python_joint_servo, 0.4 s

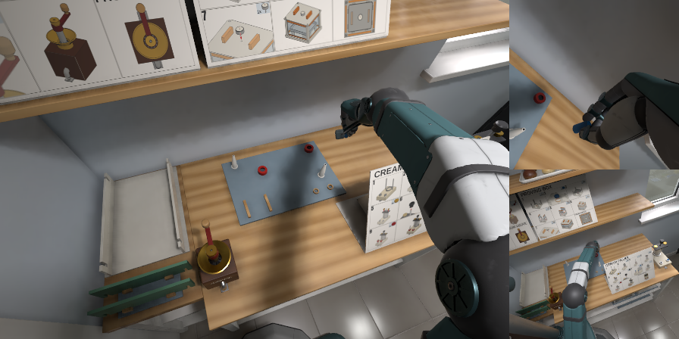R joints -63 36 76 24 -21, 381 631 291, 26 4 -96, 19 98 9, 4, tips 14 36 124, 21 58 127, 4 52 124. Torso joints 706. Base. Head 72 54. Camera -39 242 787, 18 55 -81, 95 -31 0
arm.servo_j([-1.095, 0.624, 1.329, 0.417, -0.360])
arm.gripper.move(0.004)
arm.move_thumb(0.014, 0.036, 0.124)
arm.move_index(0.021, 0.058, 0.127)
arm.move_middle(0.004, 0.052, 0.124)
torso.move(0.706)
base.move(0.000, 0.000, 0.000)
head.move(1.251, 0.948)

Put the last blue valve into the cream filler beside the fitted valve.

arm.gripper.move(0.000)
arm.move_thumb(0.016, 0.045, 0.122)
arm.move_index(0.020, 0.048, 0.124)
arm.move_middle(0.004, 0.053, 0.125)
base.move(0.097, -0.002, -0.043)
head.move(1.248, 0.948)
